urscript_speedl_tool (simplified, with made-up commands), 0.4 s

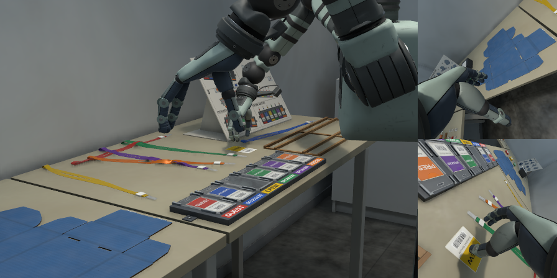R 90 376 1555, 1 100 0, -57 1 -82, 55, tips 13 6 104, 20 73 105, 5 73 105, -8 34 55. L -11 157 716, 0 100 0, 98 0 -20, 81, tips 13 10 103, 18 -89 104, 3 -90 105, -11 -90 102. Base. Camera 427, 0 24 97, 100 2 0

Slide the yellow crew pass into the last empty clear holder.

right: speedl(in_tool([-0.067, -0.036, 0.053, -0.01, 0.00, 0.00]), a=5)
right: rq_move(102)
right: set_thumb([-0.001, 0.004, 0.000])
right: set_index([0.000, -0.005, 0.000])
right: set_middle([0.000, -0.005, -0.001])
right: set_ring([0.000, 0.000, 0.002])
left: speedl(in_tool([0.001, 0.000, 0.000, 0.00, 0.00, 0.00]), a=5)
left: rq_move(0)
left: set_thumb([0.000, 0.000, 0.000])
left: set_index([0.000, 0.000, 0.000])
left: set_middle([0.000, 0.000, 0.000])
left: set_ring([0.000, 0.000, 0.000])
set_base([0.000, 0.000, 0.000])
